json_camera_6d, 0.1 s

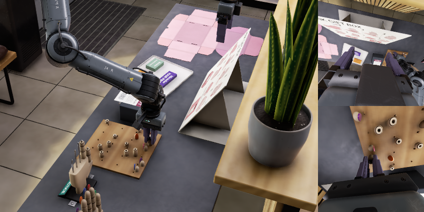R -31 119 1628, -3 77 64, -94 -24 25, 15. L 229 -260 1575, -3 77 63, -35 58 -73, 94. Base. Camera 1163, 3 -77 -63
{"right": {"position": [-0.031, 0.119, 1.628], "rotation": [-0.347, 0.589, -0.730, -0.937, -0.241, 0.251], "gripper": 0.015}, "left": {"position": [0.229, -0.260, 1.575], "rotation": [0.937, 0.243, -0.252, -0.349, 0.584, -0.733], "gripper": 0.094}, "base": [0.000, 0.000, 0.000]}

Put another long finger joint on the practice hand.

{"right": {"position": [-0.031, 0.116, 1.626], "rotation": [-0.348, 0.589, -0.729, -0.937, -0.242, 0.252], "gripper": 0.000}, "left": {"position": [0.229, -0.260, 1.575], "rotation": [0.937, 0.243, -0.252, -0.349, 0.584, -0.733], "gripper": 0.094}, "base": [0.000, 0.000, 0.000]}
